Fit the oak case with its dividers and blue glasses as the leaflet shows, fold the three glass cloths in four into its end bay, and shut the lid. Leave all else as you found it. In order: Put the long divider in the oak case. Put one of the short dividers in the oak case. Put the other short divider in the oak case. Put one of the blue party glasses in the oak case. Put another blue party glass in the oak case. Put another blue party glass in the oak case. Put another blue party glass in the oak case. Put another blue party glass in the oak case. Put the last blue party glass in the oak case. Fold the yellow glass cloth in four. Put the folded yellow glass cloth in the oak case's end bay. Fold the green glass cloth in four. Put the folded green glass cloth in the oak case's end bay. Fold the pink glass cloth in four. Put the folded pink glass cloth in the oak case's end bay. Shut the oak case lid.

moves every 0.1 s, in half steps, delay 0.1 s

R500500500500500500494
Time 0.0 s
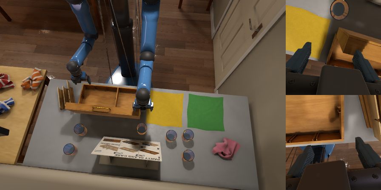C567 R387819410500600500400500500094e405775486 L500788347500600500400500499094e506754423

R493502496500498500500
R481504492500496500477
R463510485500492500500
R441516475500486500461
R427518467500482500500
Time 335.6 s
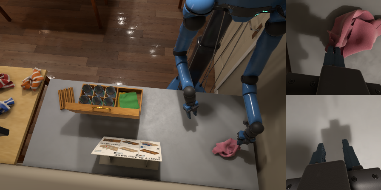C567 R588829347524587456413500451040e565779453 L665835301493596474404500527002e673774396

L478446502489500503500
L478446504489500503500
L479446505488502505500
L480446507488502505500
L482448513486500504500
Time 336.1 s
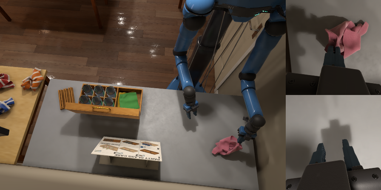C567 R588829347524587456413500451040e565779453 L659820302489592464404500528002e672777403

L483448516486500504500
L483448516486502504500
L482448517486502504500
L483448518486502504500
L483448518484502505500
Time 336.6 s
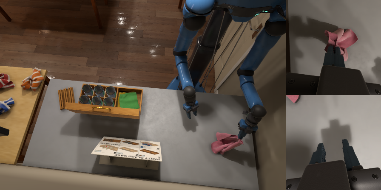C567 R588829347524587456413500451040e565779453 L655807306486587453404500529002e672778410

L483448518484502505500
L482448520486502504500
L482448520486502504500
L483446518486502506500
L482448520486502506500
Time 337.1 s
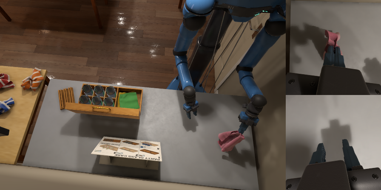C567 R588829347524587456413500451040e565779453 L650791312481578440405500530002e673780419

L483448523486502504500
L483452527486502504500
L482454529486502506500
L484454530486504506500
L484454530486504504500
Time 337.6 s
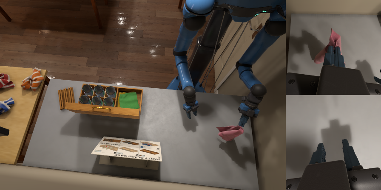C567 R588829347524587456413500451040e565779453 L645777320476568431405500533002e674781426

L484458530488502505500
L486462526489502503500
L488466523489504503500
L487470520491504504500
L490474519492502502500
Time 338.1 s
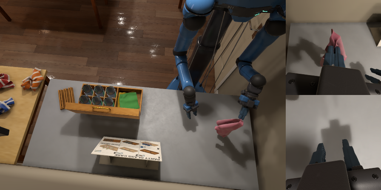C567 R588829347524587456413500451040e565779453 L642767327472560425406500535002e675781432

L491478516494502503500
L493482512495502502500
L495486509
L497490505497500501500
L498494504
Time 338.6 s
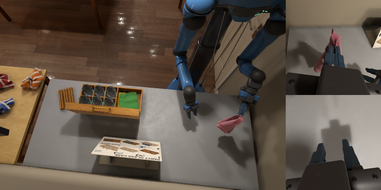C567 R588829347524587456413500451040e565779453 L640763330470556423407500536002e676780434

hold
hold
hold
hold
hold
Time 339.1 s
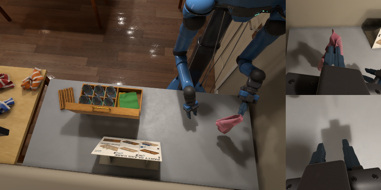C567 R588829347524587456413500451040e565779453 L640762330470556423407500536002e676780435

hold
hold
hold
hold
hold
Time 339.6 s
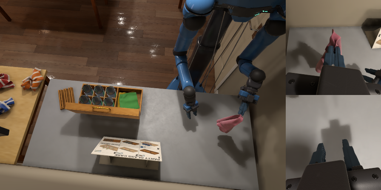C567 R588829347524587456413500451040e565779453 L640762330470556423407500536002e676780435

hold
hold
hold
hold
hold
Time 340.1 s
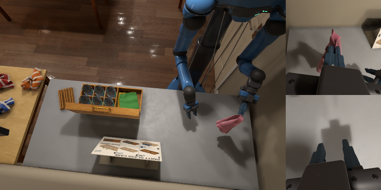C567 R588829347524587456413500451040e565779453 L640762330470556423407500536002e676780435

hold
hold
hold
hold
hold
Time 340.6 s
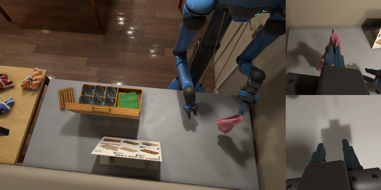C567 R588829347524587456413500451040e565779453 L640762330470556423407500536002e676780435

hold
hold
hold
hold
hold
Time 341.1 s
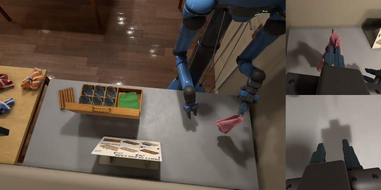C567 R588829347524587456413500451040e565779453 L640762330470556423407500536002e676780435

hold
hold
hold
hold
hold
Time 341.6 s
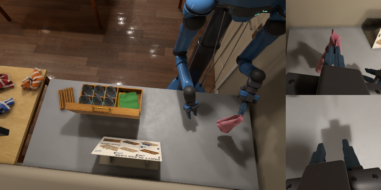C567 R588829347524587456413500451040e565779453 L640762330470556423407500536002e676780435

hold
hold
hold
hold
hold
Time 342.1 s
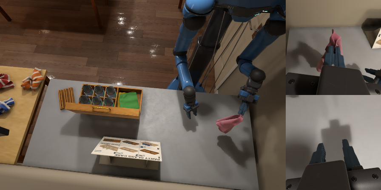C567 R588829347524587456413500451040e565779453 L640762330470556423407500536002e676780435

hold
hold
hold
hold
hold
hold
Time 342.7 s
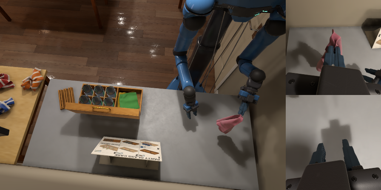C567 R588829347524587456413500451040e565779453 L640762330470556423407500536002e676780435

hold
hold
hold
hold
hold
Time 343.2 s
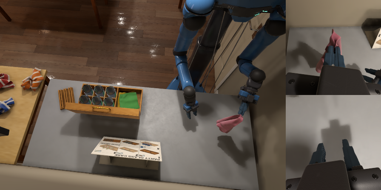C567 R588829347524587456413500451040e565779453 L640762330470556423407500536002e676780435

hold
R497498501 L496500500
R494498503 L491502500
R487500507502500501500 L485504499500502500500
R482498508 L478508499503502499500
R475498512502502501500 L470510497503502499500
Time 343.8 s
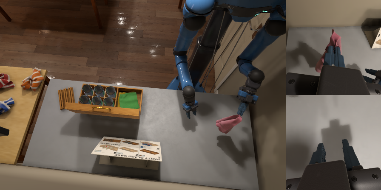C567 R586829348524587457413500451040e566779454 L637763330470556423407500536002e676780434

R469498515504504502500 L462512495503504499500
R464498517505504503500 L457512495504504497500
R464496517 L456512497504504497500
R464496517504502502500 L456514497505502498500
R464498517505502503500 L454514496504502500500
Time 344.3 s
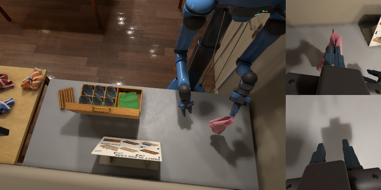C567 R577828353522589459412500453040e568779457 L626767329469560426408500539002e674781428

R464498517505502503500 L454514496503504499500
R464498517504504502500 L454514496504504497500
R464498517504504502500 L456514497505504498500
R464496517504502502500 L456512497
R462496516505502503500 L456514497503502499500
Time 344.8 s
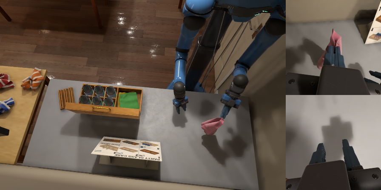C567 R567827357519590462410500456040e571778458 L614771328468563429409500541002e670780423

R462498516505504503500 L454514496505504498500
R465498515504504502500 L457512495
R468498517504502502500 L461512497503504499500
R473496513504502502500 L467510498503504499500
R478498511 L474506497503502499500
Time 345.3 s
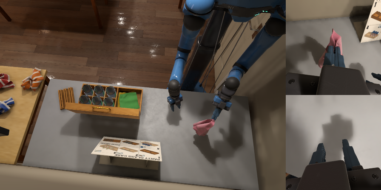C567 R557827362517592465409501458040e574778458 L602775327467566432410500543002e665779418

R486498506 L482504499
R491500504502502501500 L491504500
hold
hold
hold
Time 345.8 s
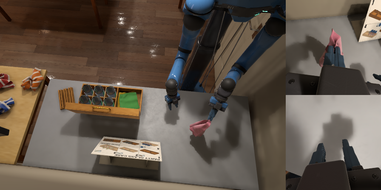C567 R555827363516593466409501459040e575778457 L599776327467566433410500544002e663779417

hold
hold
hold
hold
hold
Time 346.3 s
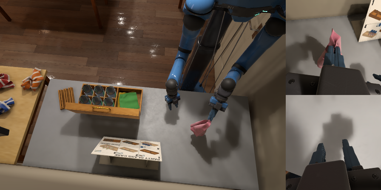C567 R555827363516593466409501459040e574778457 L599776327467566433410500544002e663779417

hold
hold
hold
hold
hold
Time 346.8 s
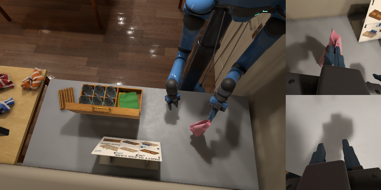C567 R555827363516593466409501459040e574778457 L599776327467566433410500544002e663779417

hold
hold
hold
hold
hold
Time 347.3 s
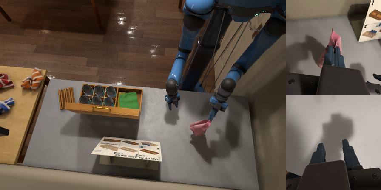C567 R555827363516593466409501459040e574778457 L599776327467566433410500544002e663779417

hold
hold
hold
hold
hold
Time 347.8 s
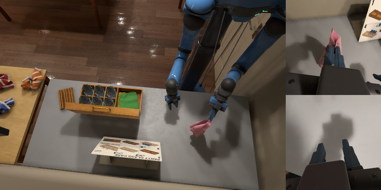C567 R555827363516593466409501459040e574778457 L599776327467566433410500544002e663779417

hold
hold
hold
hold
hold
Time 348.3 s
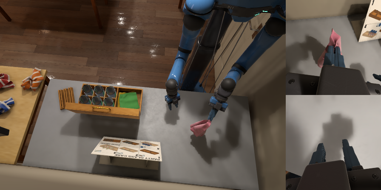C567 R555827363516593466409501459040e574778457 L599776327467566433410500544002e663779417

hold
hold
hold
hold
hold
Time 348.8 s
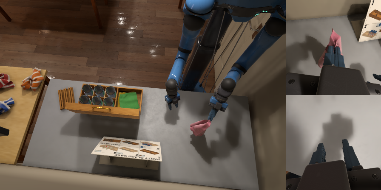C567 R555827363516593466409501459040e574778457 L599776327467566433410500544002e663779417

hold
hold
hold
hold
L500500500501500498500
L502502501
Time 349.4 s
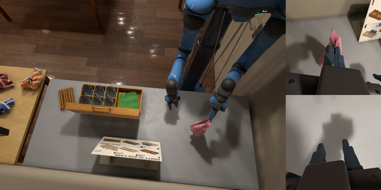C567 R555827363516593466409501459040e574778457 L599776327468567433410500544002e663779417

L504506502503500499500
L505510503
L508514502504500497500
L510516503505498498500
L512520502505498498500
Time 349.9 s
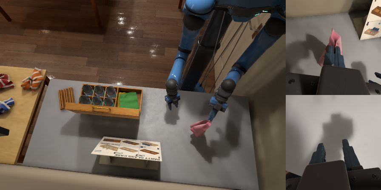C567 R555827363516593466409501459040e574778457 L601779327469569435410500543002e664779417

L512524502506498497500
L514528503509498496500
L518530505509498496500
L522532505509498496500
L525534504509498496500
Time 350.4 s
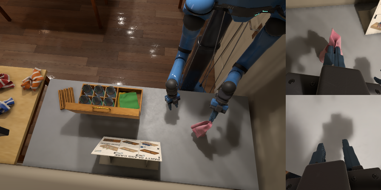C567 R555827363516593466409501459040e574778457 L605787328473575440409500541002e666780419

L528534506509498496500
L530536507509498496500
L533536506509496496500
L536534506509496496500
L537534507509498496500
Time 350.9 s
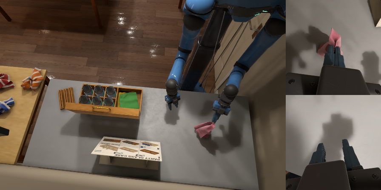C567 R555827363516593466409501459040e574778457 L614797329477581446408500539002e669780422

L536534508509498496500
L537534507509498496500
L536536506509498496500
L535534507508498498500
L536534508508496498500
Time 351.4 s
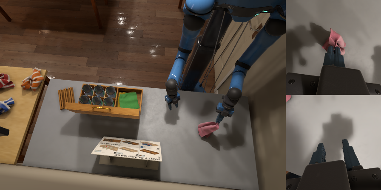C567 R555827363516593466409501459040e574778457 L624806331481586453407500537002e672781426

L537534507509496496500
L537534507509498496500
L537534507509498496500
L537534507506498497500
L537532507506498497500
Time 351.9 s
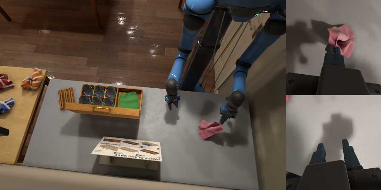C567 R555827363516593466409501459040e574778457 L634816333485590459406500535002e674781429

L536532508509498496500
L536532506509498496500
L537532507508498498500
L537532507508498498500
L537532507508498498500
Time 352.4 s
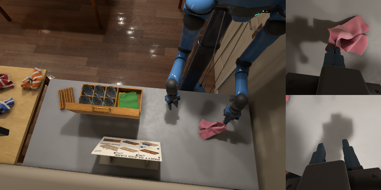C567 R555827363516593466409501459040e574778457 L645825335488593466406500533002e675781430

L537532507508498498500
L537532507507498495500
L536532508507498495500
L537532507508498498500
L540530506508498498500
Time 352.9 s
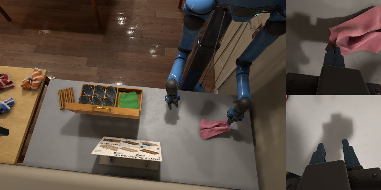C567 R555827363516593466409501459040e574778457 L654833336491596473405500532002e675781431

L540528506508498498500
L540526506506496497500
L541524504506496497500
L541522504505498498500
L537520504505498498500
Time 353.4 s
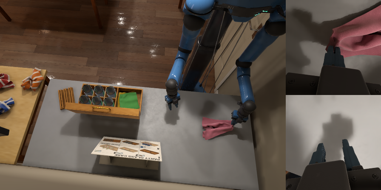C567 R555827363516593466409501459040e574778457 L666841337493598479404500529002e674781430

L534518505504498497500
L530516503504498497500
L528514504505498498500
L524512502
L521510502503500499500
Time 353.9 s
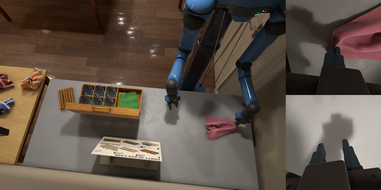C567 R555827363516593466409501459040e574778457 L674846338495598483404500528002e674781428

L517508502
L513506500501500498500
L511506501501498498500
L508504502503498499500
L504502500
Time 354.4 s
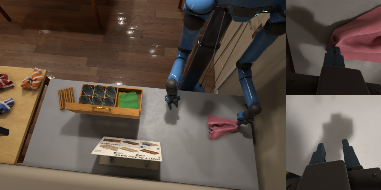C567 R555827363516593466409501459040e574778457 L678848339496599485404500527002e674781427

hold
hold
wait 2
R504498500
R510500499502504501500
R517500498502508501500
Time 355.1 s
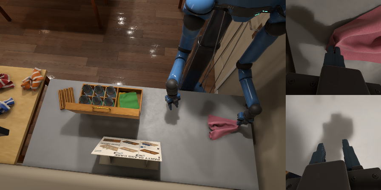C567 R556827363515593466408501460040e574778458 L678848338496599485404500527002e674781427

R526500498504512502500
R536502497504516500500
R545502497507520499500
R554502497509524500500
R562502495509528500500
